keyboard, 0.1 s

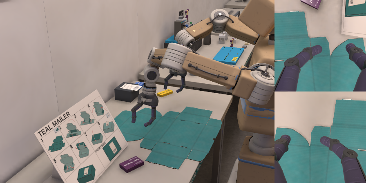R 191 724 1662, -4 99 14, 90 10 -43, 55, tips 0 -64 146, 0 7 147. L 13 723 1293, -14 99 -5, -89 -10 44, 43, tips 0 56 147, 0 -4 146. Base. Camera 1662, -1 40 92, 100 3 0

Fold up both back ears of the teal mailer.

R> x27 thumb 0 5 0 index 0 -1 0 L> x8 thumb 0 -4 0
